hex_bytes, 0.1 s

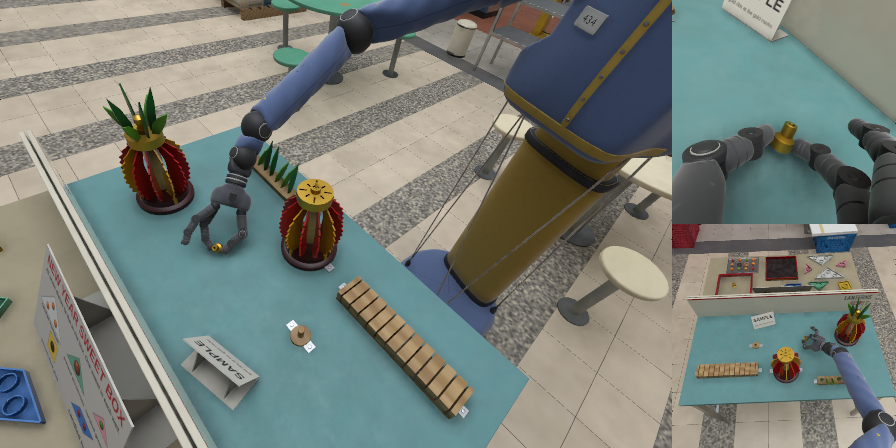R -233 787 559, -17 59 -79, -97 -25 2, 52, tips 0 -22 178, 15 84 178, -15 20 179. Base. Camera 813, 10 76 65, 99 -13 0

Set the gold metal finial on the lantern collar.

8688207B08197F47F2C17800800800800800800800800800800800800
